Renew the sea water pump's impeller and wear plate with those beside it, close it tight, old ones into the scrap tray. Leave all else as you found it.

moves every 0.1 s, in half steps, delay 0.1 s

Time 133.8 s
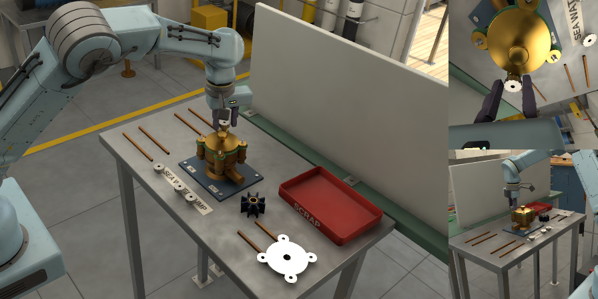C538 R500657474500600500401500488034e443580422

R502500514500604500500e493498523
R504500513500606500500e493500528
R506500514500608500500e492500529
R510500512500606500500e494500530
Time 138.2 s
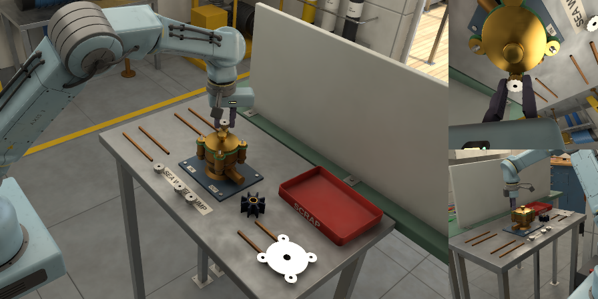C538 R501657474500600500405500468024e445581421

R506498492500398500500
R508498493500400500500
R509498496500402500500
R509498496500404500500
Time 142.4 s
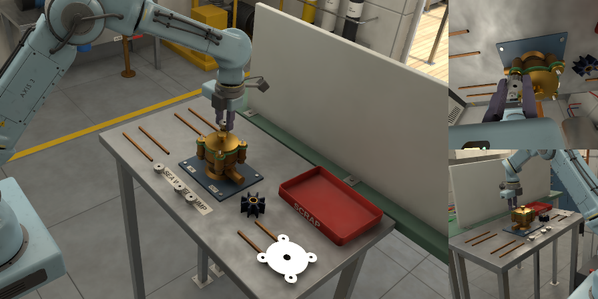C538 R506656473500600499568499427025e433579448

R505498507500414500500
R504498511500392500500
R503498513500388500500
R499498511500388500500
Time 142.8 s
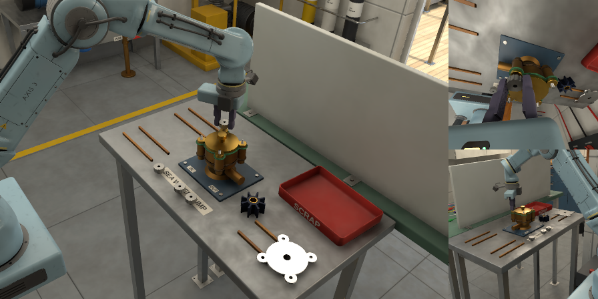C538 R507656474501600500598499483024e436580444

R496498512500388500500
R495498511499390502500e514502476
R493498510500388500500e514502473
R492498507500388500500e509500478
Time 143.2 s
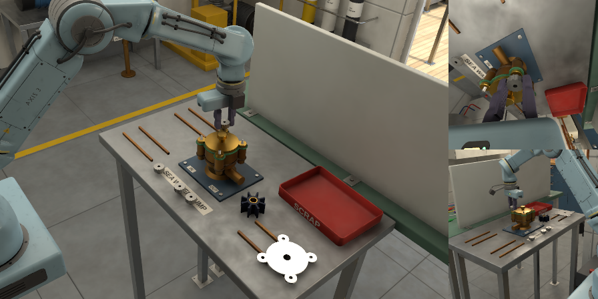C538 R506656477500600500577500563024e438580439

R490498506498390499500e508500479
R489498504498390499500
R488498501500388500500
R489498499500390500500
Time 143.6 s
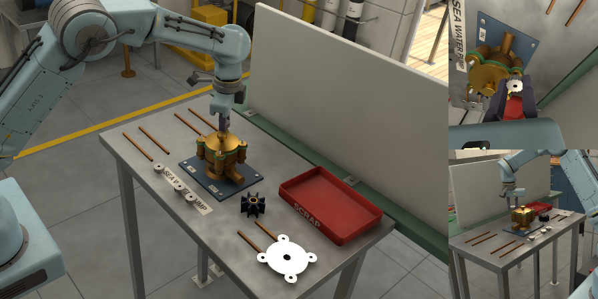C538 R504656478500600500504500600024e440580433

R489498495498392499500
R489498495498392499500
R493498492498394499500
R494498490498394499500
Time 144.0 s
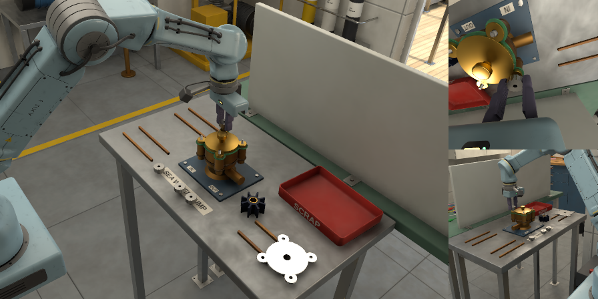C538 R502656477500600500429500570024e441579428

R496498489498396499500e511504470
R498498490498394499500
R501498489500396500500
R503498490500398500500
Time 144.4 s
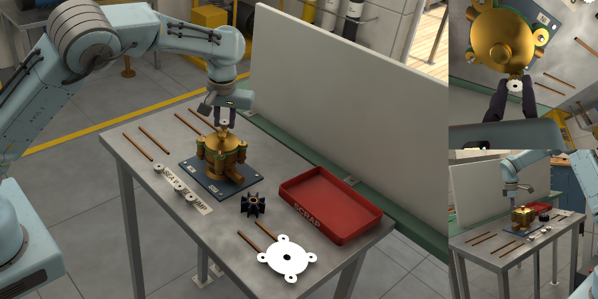C538 R501656475500600500400500498024e444580422

R505498491500396500500
R506498492500400500500
R508498493500398500500
R508500493500402500500e519514476
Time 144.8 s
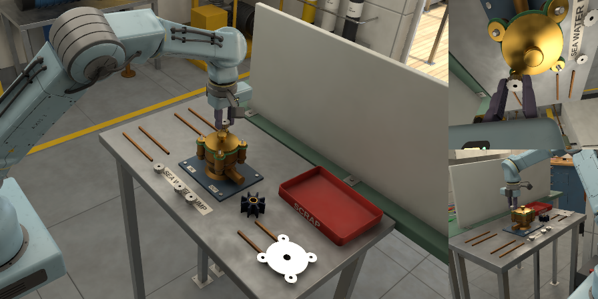C538 R502656473500600499431500428024e446582418

R509500496500404500500e519516476
R506498496500432500500
R503496499500472500500
R500496500
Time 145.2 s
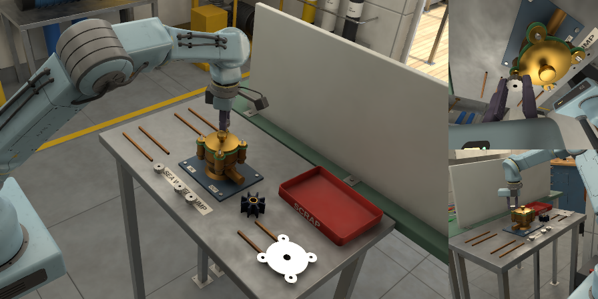C538 R503656472501600499482499402024e449585414

hold
hold
R496478498500508500500
R493462496500524500500
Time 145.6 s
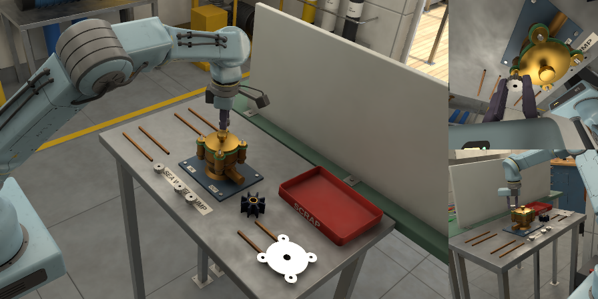C538 R503654472500600499480499402024e448584415

R483470489500554500500
R475488483500584500500
R470498480500596500500
R469500482500596500500
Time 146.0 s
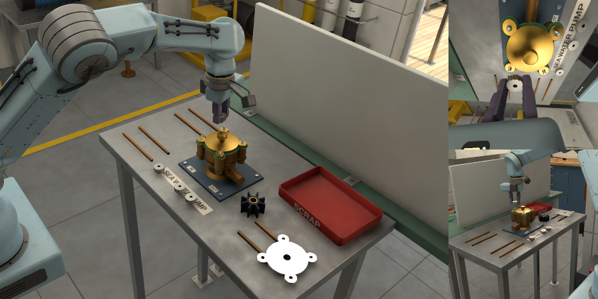C538 R498650469500600499431500427024e441577415

R469500482500598500500
R469498482500598500500e464474500
R471498483500598500500
R472500481500600500500
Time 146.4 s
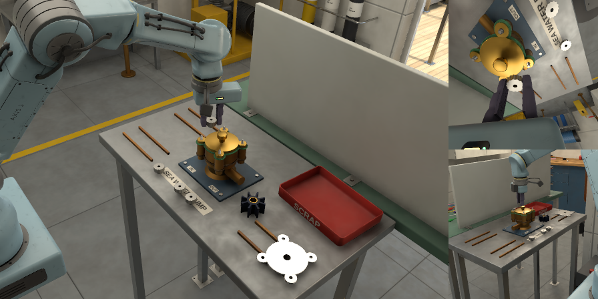C538 R491650464500600500400500494024e433571415

R469500482500600500500
R467500481500600500500
R469500482500598500500
R469498482500600500500
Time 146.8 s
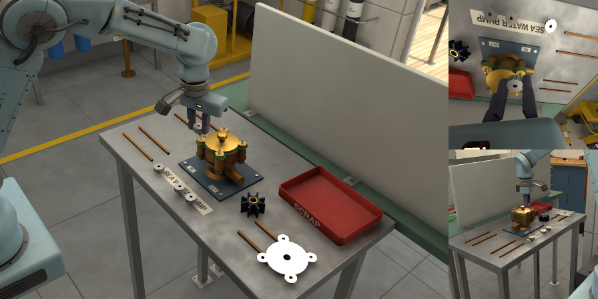C538 R484650460500600500424500565024e423566417

R472498481500600500500
R472500481500600500500
R471504483500598500500
R472508484499598502500e474490503
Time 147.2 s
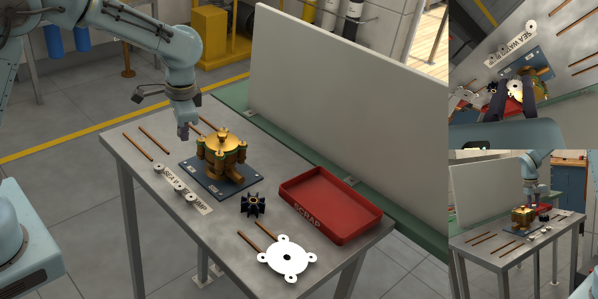C538 R478650456501600500490500599024e415562419

R480524487499598502500e489496504
R487544491500594500500
R493566496500590500500
R496584498500586500500
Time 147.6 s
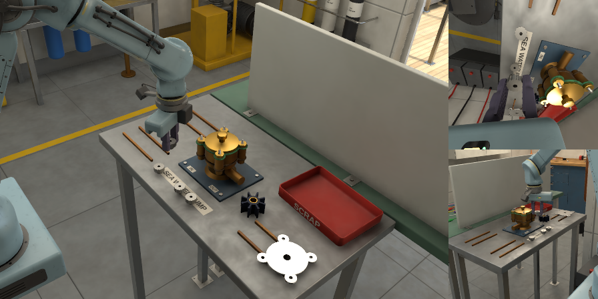C538 R474659454500600500558500581024e415562422

R500592500500558500500
R500592500500524500500
R501572498
R500546500
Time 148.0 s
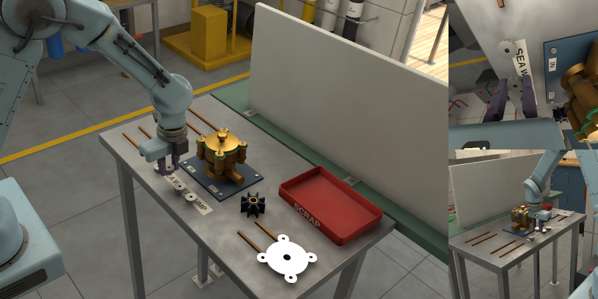C538 R474678454500600499578500563024e425568427

R500522500
R500508500
hold
hold
R500500500500500500510
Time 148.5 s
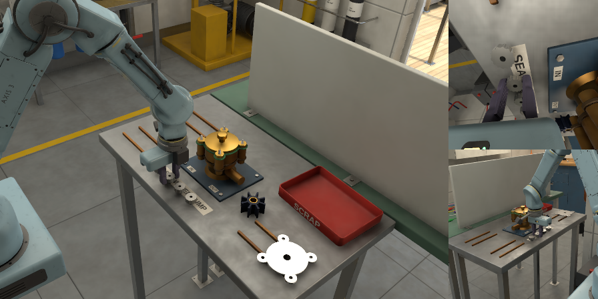C538 R474681454500600499578500563024e427569428

hold
hold
hold
hold
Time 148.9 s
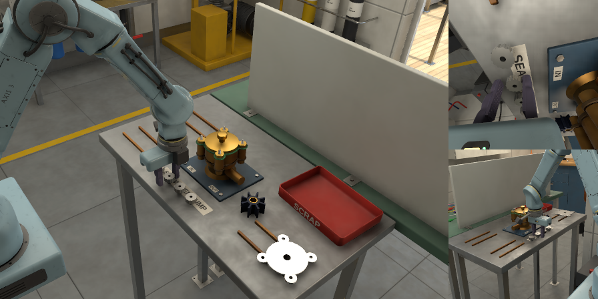C538 R474681454500600499578500563035e427569428

hold
R503476504
R504450505
R503422504
R502404501
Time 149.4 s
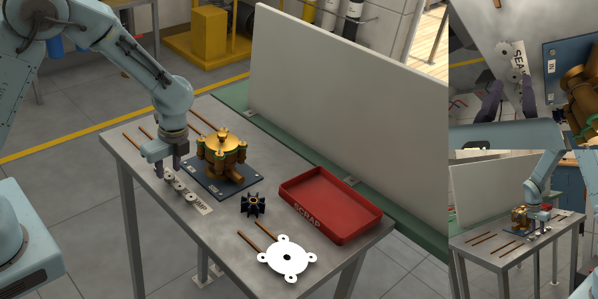C538 R475668455500600499578500563035e421566426

R502394501500498500500e448472474
R505398503500490500500
R521424508500464500500
R535458515500438500500
